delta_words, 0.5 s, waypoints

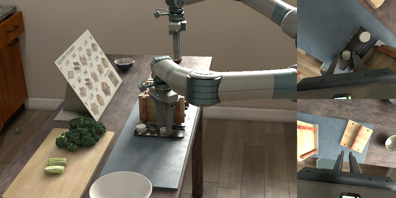R 89 812 2106, 0 100 0, 20 0 98, 20. L 15 939 1660, 0 100 0, -54 0 84, 45. Base. Camera 976, -2 44 90, 100 5 0

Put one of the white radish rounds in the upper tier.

R right 0 L up 18 away 1 tipaway 0 close 11 B500500500
